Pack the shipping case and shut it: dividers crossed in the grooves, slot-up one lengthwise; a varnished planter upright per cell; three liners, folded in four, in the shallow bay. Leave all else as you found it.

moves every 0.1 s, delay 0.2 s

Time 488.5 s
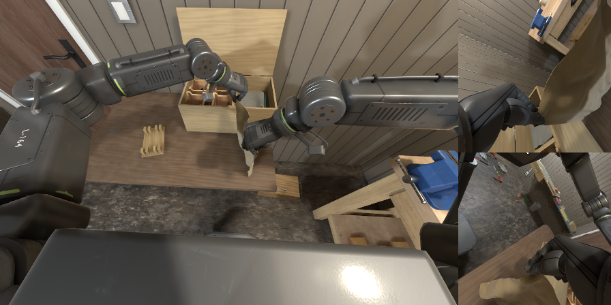C558 R515593311500597524402504483000t512538605i521538604m505543607r491536547l482535543e607537288 L505593364501593536400504492000t514467606i515457605m505464604r492464547l482465543e416553311 E503557

R473515493501500498500 L473515493500500497500e477508487
R474516493501500497500 L473515493500500497500
R474516493 L473516493500500497500
R475517494501500498500 L474516494500500497500
R475518494501500498500e471505519 L475518494500500497500
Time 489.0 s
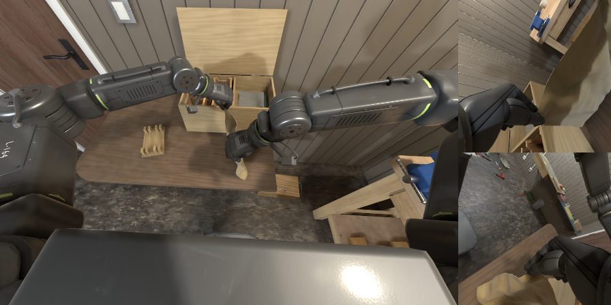C558 R505600308505597525402509483000t512538605i521538604m505544607r491536547l482535543e596538298 L494599362506593537401509492000t514467606i515457605m505465604r492464547l482465543e406556305 E503557

R476518494501500498500 L476518494
R477519494500500498500 L476520494500500498500
R477519494500500498500 L477520494500500498500
R478520494 L477520494500500498500
R478520494501500499500 L478520494
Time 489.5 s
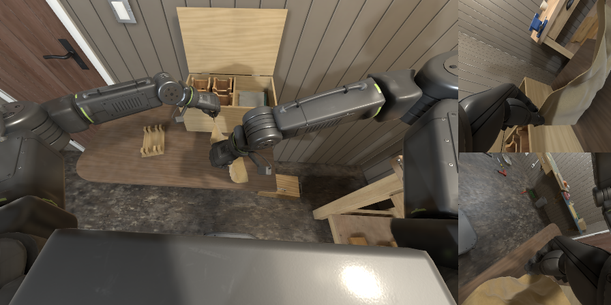C558 R495608306508596525402512483000t512538605i521538604m505544607r491536547l482535543e583541306 L484607360509593537401513492000t515467606i515457605m505465604r492464547l482465543e398561298 E503557

R479519494 L477520494
R479518494 L478519494
R480517494 L480518494
R482516495 L481516495
R485514495 L484514495
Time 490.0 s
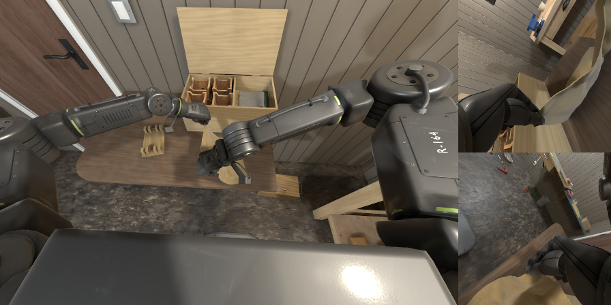C558 R485617304509596526402514483000t512538605i521538604m505544607r491536547l482535543e573548310 L474616358511592537401515492000t515467606i515457605m505465604r492464547l482465543e393565292 E503557

R487512496 L486512496
R489509496 L489509496
R492507497 L492507497
R494505497 L494505497
R496504498 L496503498
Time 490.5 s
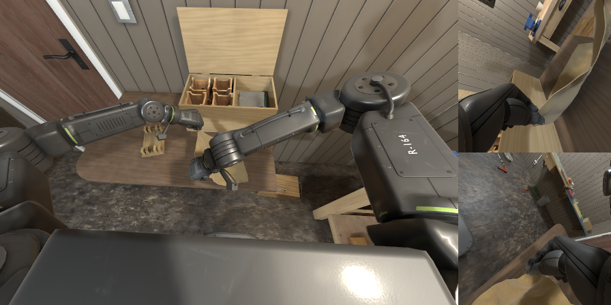C558 R479622303509596526402514483000t512538605i521538604m505544607r491536547l482535543e567553311 L468622357511592537401515492000t515467606i515457605m505465604r492464547l482465543e390567288 E503557

hold
hold
L501500499
hold
hold
hold
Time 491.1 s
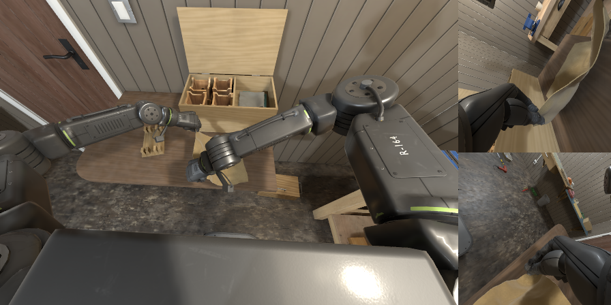C558 R478623303509596526402514483000t512538605i521538604m505544607r491536547l482535543e565554311 L466623356511592537401515492000t515467606i515457605m505465604r492464547l482465543e390567288 E503557

hold
hold
R502500499 L503499499
R503500499
hold
R502499499
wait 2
